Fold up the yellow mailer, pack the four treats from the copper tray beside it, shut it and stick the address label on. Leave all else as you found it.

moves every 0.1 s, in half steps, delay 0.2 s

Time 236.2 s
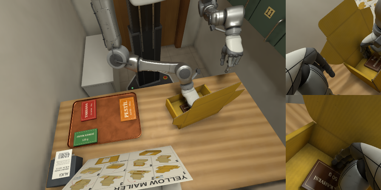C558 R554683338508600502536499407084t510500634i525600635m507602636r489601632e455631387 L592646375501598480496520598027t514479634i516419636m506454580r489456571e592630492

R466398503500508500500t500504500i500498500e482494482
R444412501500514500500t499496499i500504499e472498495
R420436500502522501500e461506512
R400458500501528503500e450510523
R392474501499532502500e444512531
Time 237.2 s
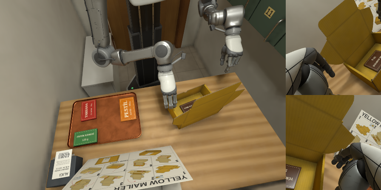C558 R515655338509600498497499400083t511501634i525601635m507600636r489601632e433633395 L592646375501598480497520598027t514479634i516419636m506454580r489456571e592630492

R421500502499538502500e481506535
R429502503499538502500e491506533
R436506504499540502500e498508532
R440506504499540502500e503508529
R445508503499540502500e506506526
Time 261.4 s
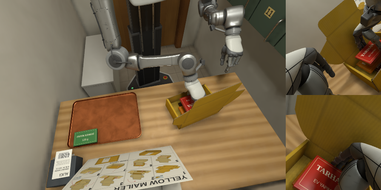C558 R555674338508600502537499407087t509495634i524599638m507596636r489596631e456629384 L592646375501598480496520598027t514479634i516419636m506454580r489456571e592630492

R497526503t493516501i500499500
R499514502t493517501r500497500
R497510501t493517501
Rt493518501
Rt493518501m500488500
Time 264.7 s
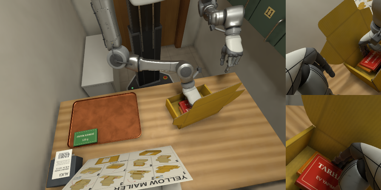C558 R555683338508600502536499407092t509492633i524601638m507599636r489599631e456630386 L592646375501598480496520598027t514479634i516419636m506454580r489456571e592630492

R495432502t500502500i500499500
R488408504i500501500m500502500r500502500e491492479
R462406502500502500500i500505499m500506500r500505500e472492480
R430424502i500506498m500509500r500509500e446496489
R406448502502502501500e424500501
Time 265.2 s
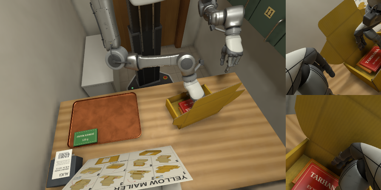C558 R551665338508600501536498407091t509495633i524603638m507601636r489601631e453629383 L592646375500598480496520598027t514479634i516419636m506454580r489456571e592630492

R392468499502504501500i500504498r499504500e413500507
R388480499i501504498e406496513
R388484499500504500500i501505498e402492518
R388486499500504500500e401486520
R387488497501504503500i500505498e401482520
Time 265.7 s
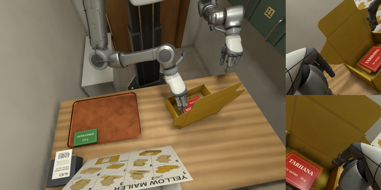C558 R525656338509600501533498406095t509495633i525603637m507608636r488608632e430628386 L592646375501598480497520598027t514479634i516419636m506454580r489456571e592630492

R386490492501504503500t500499500i500505498e403476521
R388492484e403468521
R391496477500504500500e405462521
R393502471500506500500e410456519
R394504467
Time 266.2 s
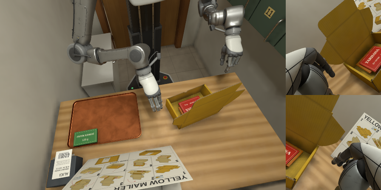C558 R496654335509600502530499405096t509494633i524603637m507608636r488608632e404621392 L592646375501598480497520598027t514479634i516419636m506454580r489456571e592630492

R397506462499504502500
R398508460499504502500
R398508460500506500500
R398506460e437444515
R398506460500504500500e441442512
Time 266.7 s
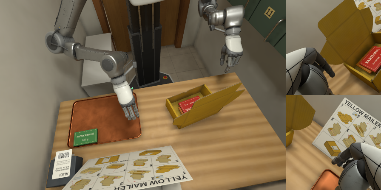C558 R469656325509600502526499404096t509494633i524603637m507608636r488608632e383608397 L592646375501598480497520598027t514479634i516419636m506454580r489456571e592630492

R398508460499506502500e448444511
R398508460
R399506461497504501500
R399506461498504499500
R399506461498506499500
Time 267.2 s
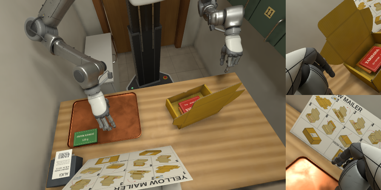C558 R442659314508600501523499403096t509494633i524603637m507608636r488608632e370593400 L592646375501598480497520598027t514479634i516419636m506454580r489456571e592630492

R398508460
R399512461499504502500
R401518462499506502500
R423544471499506502500
R451572482499506502500
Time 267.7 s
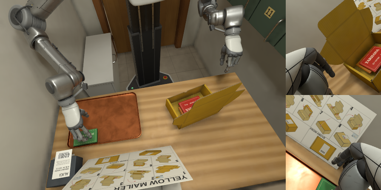C558 R415662303509600501519499402096t509494633i524603637m507608636r488608632e364583400 L592646375501598480497520598027t514479634i516419636m506454580r489456571e592630492

R477562493
R493528501
hold
hold
hold
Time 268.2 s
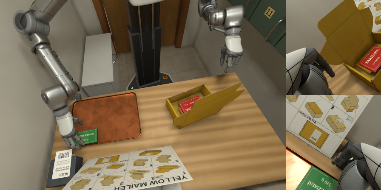C558 R408673300508600500517499401096t509494633i524603637m507608636r488608632e367588399 L592646375501598480497520598027t514479634i516419636m506454580r489456571e592630492

hold
R501502503516498502500
R500506506533498505500
R498504506538498507500
R497506507538496507500
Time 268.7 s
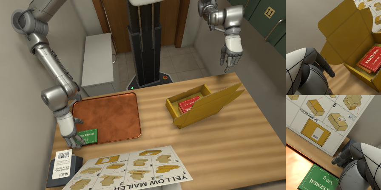C558 R408675301507599511517510402096t509494633i524603637m507608636r488608632e367583393 L591646375501598480496520598027t514479634i516419636m506454580r489456571e592630492

R500514506524496504500
R500524504510498502500
R500524504
R501514503
R501506503
